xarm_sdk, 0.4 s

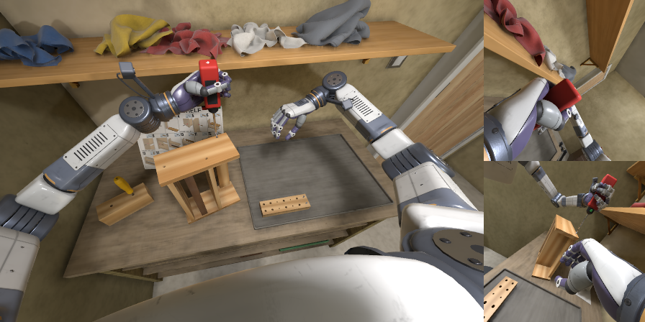R 518 -265 312, -20 39 -90, 2 92 39, 30, tips 15 24 124, 21 69 125, 4 69 126, -12 70 122, -28 72 109. L 524 -83 521, -41 -91 10, -91 40 -10, 0, tips 20 -41 119, 21 -54 120, 6 -43 118, -11 -42 111, -28 -61 110. Base. Head -14 52. Camera 119 -18 737, 60 -15 -79, -24 -97 0
right.set_servo_cartesian([518.3, -265.3, 311.8, 156.3, -10.8, -176.5])
right.set_gripper_position(269)
right.move_thumb(14.9, 23.9, 123.9)
right.move_index(20.7, 69.2, 125.5)
right.move_middle(4.1, 69.4, 125.6)
right.move_ring(-12.5, 69.5, 121.6)
right.move_little(-27.6, 71.8, 109.0)
left.set_servo_cartesian([524.5, -82.5, 520.9, -47.0, -82.0, 113.0])
left.set_gripper_position(0)
left.move_thumb(20.2, -40.8, 118.5)
left.move_index(20.8, -53.6, 120.2)
left.move_middle(5.8, -42.8, 118.1)
left.move_ring(-11.4, -42.0, 110.8)
left.move_little(-27.9, -60.7, 109.7)
base.move(0.0, 0.0, 0.0)
head.move(-13.9, 52.1)

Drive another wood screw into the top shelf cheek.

right.set_servo_cartesian([520.7, -265.2, 310.7, 156.3, -10.9, -176.5])
right.set_gripper_position(273)
right.move_thumb(15.0, 24.0, 123.9)
right.move_middle(4.3, 69.9, 125.7)
right.move_ring(-12.5, 69.4, 121.6)
right.move_little(-27.2, 72.1, 108.7)
left.set_servo_cartesian([527.8, -82.2, 507.9, -39.0, -81.8, 104.9])
left.move_thumb(20.2, -79.0, 93.8)
left.move_index(20.0, -34.0, 111.9)
left.move_middle(5.4, -40.5, 116.9)
left.move_ring(-11.2, -40.5, 109.8)
left.move_little(-22.6, -56.6, 108.8)
base.move(0.1, 0.1, 0.0)
head.move(-13.8, 52.0)
